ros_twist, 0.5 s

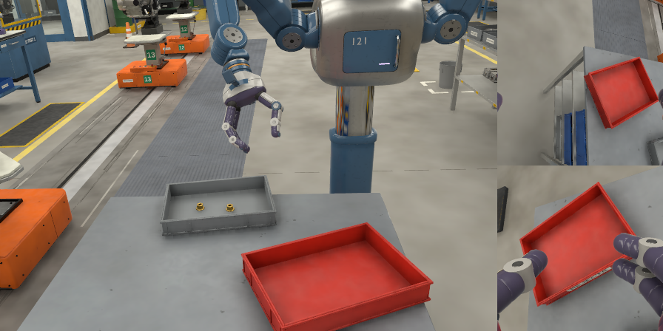R 655 -302 283, 69 29 -67, 0 -92 -39, 54, tips 0 -36 145, 12 35 146, -12 35 146. L 643 234 423, 66 -33 -67, -6 -92 39, 126, tips 0 75 145, 12 -74 147, -12 -74 147. Camera 1503 -243 621, -90 -9 -42, -7 100 -6

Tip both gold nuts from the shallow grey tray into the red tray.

right_twist: {linear: {x: -0.140, y: -0.110, z: -0.235}, angular: {x: -0.10, y: 0.43, z: -1.36}}
right_gripper: {position: 0.054}
right_thumb: {thumb_x: 0.000, thumb_y: 0.000, thumb_z: 0.000}
right_index: {index_x: 0.000, index_y: 0.000, index_z: 0.000}
right_middle: {middle_x: 0.000, middle_y: 0.000, middle_z: 0.000}
left_twist: {linear: {x: 0.000, y: 0.000, z: 0.000}, angular: {x: 0.00, y: 0.00, z: 0.00}}
left_gripper: {position: 0.126}
left_thumb: {thumb_x: 0.000, thumb_y: 0.000, thumb_z: 0.000}
left_index: {index_x: 0.000, index_y: 0.000, index_z: 0.000}
left_middle: {middle_x: 0.000, middle_y: 0.000, middle_z: 0.000}
